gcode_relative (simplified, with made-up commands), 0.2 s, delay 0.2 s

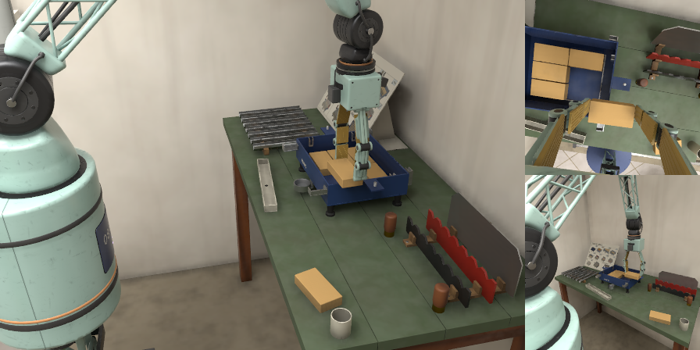R 738 134 170, 0 -2 -100, 7 -100 2, 109. Base. Camera 337 -987 795, 13 86 -49, 99 -17 -3

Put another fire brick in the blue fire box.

G91 G1 X5.1 Y36.8 Z-15.7 A0.5 B0.2 C-0.5 S100.4
